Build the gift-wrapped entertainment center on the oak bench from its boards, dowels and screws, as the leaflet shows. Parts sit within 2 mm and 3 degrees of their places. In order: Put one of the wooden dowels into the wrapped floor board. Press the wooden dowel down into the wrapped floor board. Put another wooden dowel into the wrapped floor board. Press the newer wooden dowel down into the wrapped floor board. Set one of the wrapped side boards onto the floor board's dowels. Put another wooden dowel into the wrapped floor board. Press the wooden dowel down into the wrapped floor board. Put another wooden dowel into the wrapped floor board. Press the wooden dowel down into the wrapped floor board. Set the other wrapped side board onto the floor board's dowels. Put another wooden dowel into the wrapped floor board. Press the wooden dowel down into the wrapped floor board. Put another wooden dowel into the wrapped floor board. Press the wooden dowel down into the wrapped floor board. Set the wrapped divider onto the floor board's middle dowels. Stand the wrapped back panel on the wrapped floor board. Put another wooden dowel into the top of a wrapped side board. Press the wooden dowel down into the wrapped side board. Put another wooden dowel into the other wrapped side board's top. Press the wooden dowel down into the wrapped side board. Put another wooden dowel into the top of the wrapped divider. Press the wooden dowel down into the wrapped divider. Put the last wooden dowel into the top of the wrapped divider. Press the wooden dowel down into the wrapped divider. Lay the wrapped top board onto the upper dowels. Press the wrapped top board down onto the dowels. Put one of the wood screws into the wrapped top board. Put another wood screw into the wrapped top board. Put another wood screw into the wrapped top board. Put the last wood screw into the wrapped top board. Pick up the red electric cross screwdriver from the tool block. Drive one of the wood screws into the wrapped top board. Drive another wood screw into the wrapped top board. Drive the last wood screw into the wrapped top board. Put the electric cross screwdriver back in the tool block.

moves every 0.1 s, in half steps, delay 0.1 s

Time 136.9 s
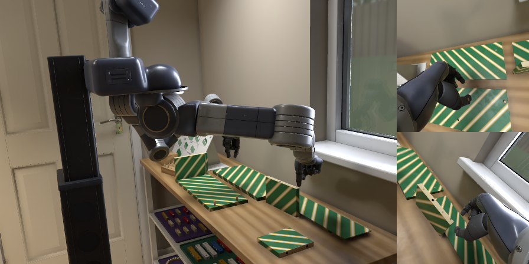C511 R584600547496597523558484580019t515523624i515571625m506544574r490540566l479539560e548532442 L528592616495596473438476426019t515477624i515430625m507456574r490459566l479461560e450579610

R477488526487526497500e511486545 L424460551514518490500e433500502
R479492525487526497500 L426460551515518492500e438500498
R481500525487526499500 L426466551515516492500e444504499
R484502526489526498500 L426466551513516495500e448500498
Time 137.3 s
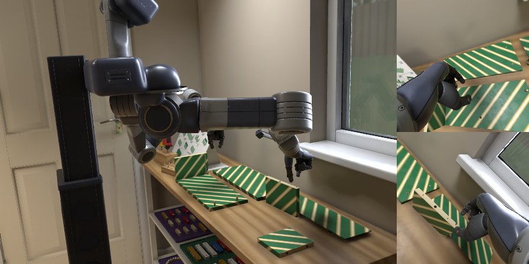C511 R579599553501599513573490568019t515523624i515571625m506544574r490540566l479539560e551526452 L512584628500599484427489433019t515477624i515430625m507456574r490459566l479461560e436581610

R485506522488524501500 L424466551514516497500e452496497
R486508520488522503500 L424466553514514499500e452492499
R490512517490522502500 L424470553514514499500e455490500
R493514512491520504500 L426472551515516501500
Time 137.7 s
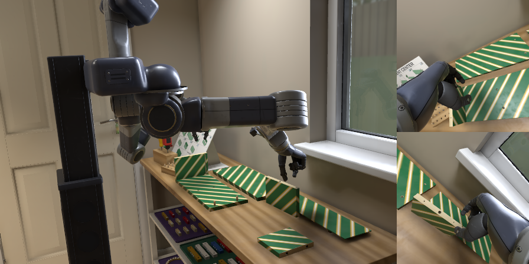C511 R576600558502600504584497555019t515523624i515571625m506544574r490540566l479539560e551527464 L496577640501600495419498441019t515477624i515430625m507456574r490459566l479461560e424580609

R494514508493514504500 L447480535511510502500
R497512503 L478492511
R500510498 L496498499
hold
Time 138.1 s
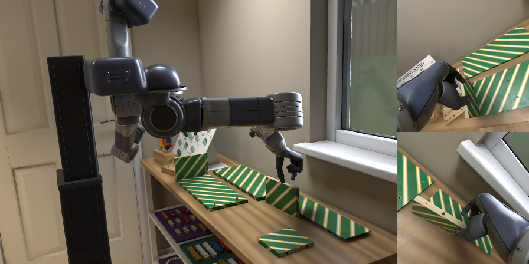C511 R575604559500600499588500547019t515523624i515571625m506544574r490540566l479539560e551528471 L487574647501600501416501446019t515477624i515430625m507456574r490459566l479461560e418579609

hold
hold
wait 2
R499498496
R501498494 L501496496
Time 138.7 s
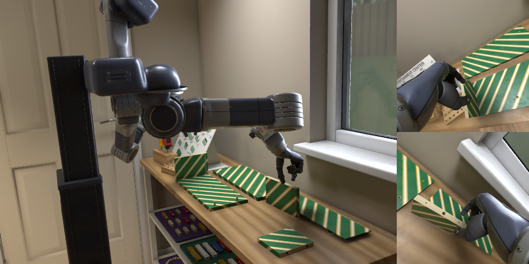C511 R576604559500600500588500547019t515523624i515571625m506544574r490540566l479539560e551529471 L487574647500600501416501446019t515477624i515430625m507456574r490459566l479461560e418579609

hold
L499498496
R498498499
hold
R498502499
